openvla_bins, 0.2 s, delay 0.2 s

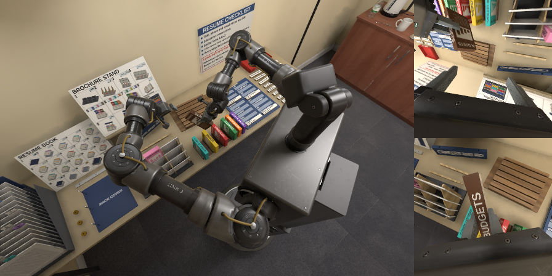R -30 -112 1120, -44 26 86, 33 -85 42, 24. L -210 -119 978, 18 -2 98, -86 48 17, 110. Base. Camera 1184, -3 -49 -87

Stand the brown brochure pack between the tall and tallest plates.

110 119 118 131 87 113 0 133 120 127 133 131 129 255 128 128 128
